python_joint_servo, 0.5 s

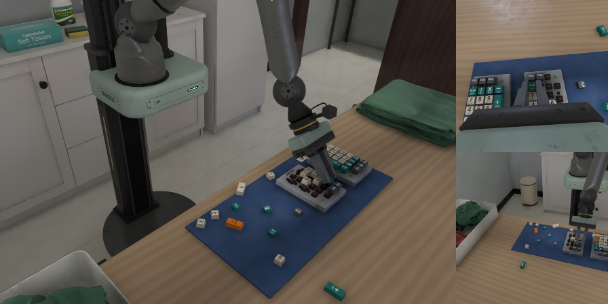R joints -30 49 -23 108 -19 -14 39, 663 96 49, 64 0 -77, 0 -100 0, 16. Torso joints 521. Base. Camera 978 -572 596, -57 59 -57, 70 71 2
arm.servo_j([-0.517, 0.851, -0.404, 1.892, -0.325, -0.249, 0.687])
arm.gripper.move(0.016)
torso.move(0.521)
base.move(0.000, 0.000, 0.000)

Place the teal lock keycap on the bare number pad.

arm.servo_j([-0.510, 0.854, -0.396, 1.892, -0.325, -0.257, 0.689])
arm.gripper.move(0.031)
